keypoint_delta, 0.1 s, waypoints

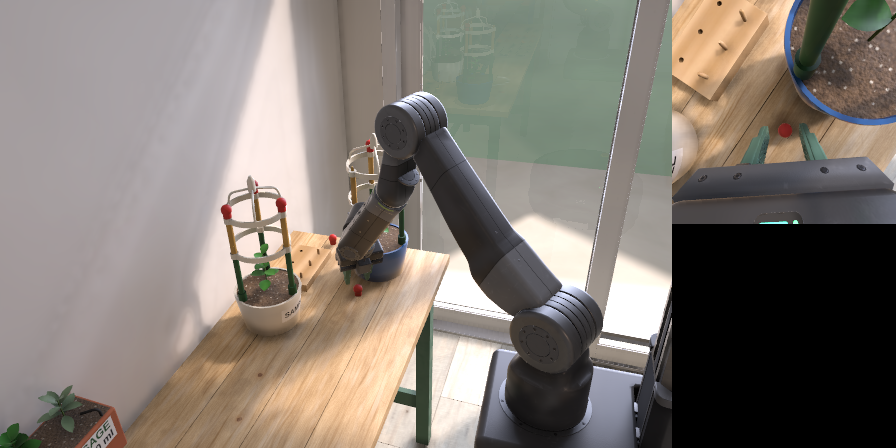R -10 929 1269, -10 94 33, 96 0 29, 42. Base. Camera 988, -4 52 86, 100 7 0

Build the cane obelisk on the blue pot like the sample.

R501536500499500498499500500 B500500500
